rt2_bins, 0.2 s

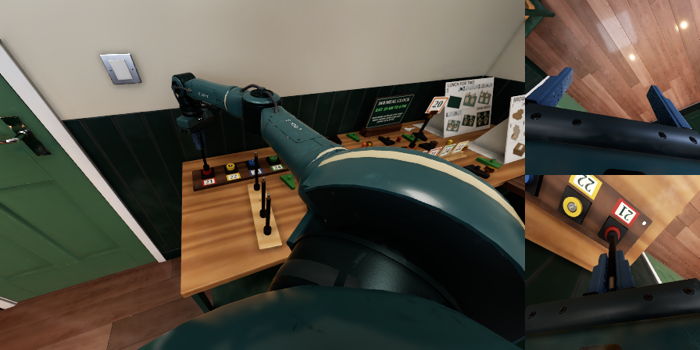R 620 -395 157, 0 0 -100, -22 97 0, 11. L 291 439 221, 0 0 -100, -12 99 0, 110. Base. Head -53 40. Camera 80 -68 503, 46 -61 -64, -80 -60 0

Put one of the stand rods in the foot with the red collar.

0 128 128 130 128 128 128 255 128 128 128 128 128 128 0 128 128 128 128 128
